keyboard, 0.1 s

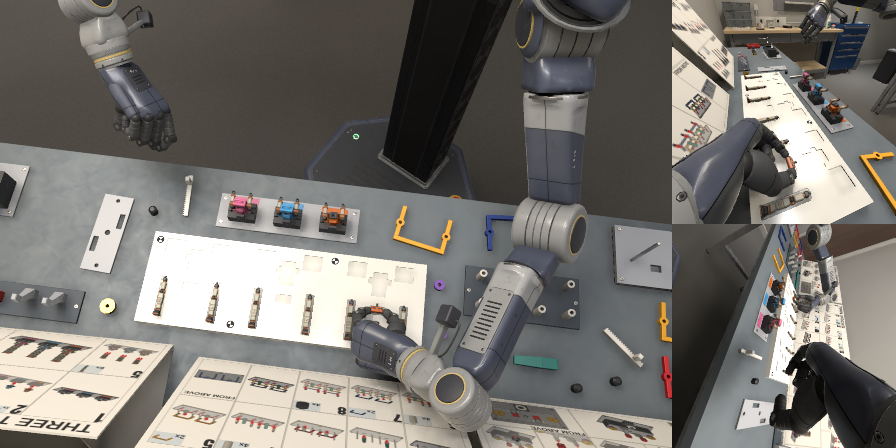R -305 889 476, -28 81 -51, 86 -2 -50, 19, tips 16 23 107, 17 71 108, 6 44 74, -10 40 66, -21 39 60. L 91 971 210, 8 80 59, 99 0 -13, 8, tips 16 -30 124, 16 -62 125, 6 -44 71, -10 -41 63, -21 -40 57. Base. Camera 1006, 2 93 36, 100 -2 0

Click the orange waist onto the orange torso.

L> r4 w1 x8 little 0 0 -1
